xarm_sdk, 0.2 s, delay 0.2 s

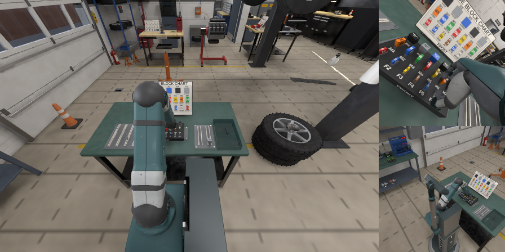R 70 -543 91, 0 -1 -100, -1 -100 1, 21, tips 17 22 106, 17 72 108, 6 43 74. Base. Head -90 47. Camera -60 93 817, 0 -69 -73, -100 0 0
arm.set_servo_cartesian([70.4, -543.4, 90.8, 179.6, 0.1, -0.3])
arm.set_gripper_position(184)
arm.move_thumb(17.0, 21.7, 106.4)
arm.move_index(17.0, 71.6, 107.9)
arm.move_middle(6.4, 43.3, 73.6)
base.move(0.0, 0.0, 0.0)
head.move(-90.0, 46.6)

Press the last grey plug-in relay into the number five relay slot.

arm.set_servo_cartesian([69.6, -494.0, 91.0, 180.1, 0.1, -0.3])
arm.set_gripper_position(187)
arm.move_thumb(16.9, 21.5, 106.4)
arm.move_index(17.6, 72.1, 107.9)
arm.move_middle(6.4, 43.4, 73.8)
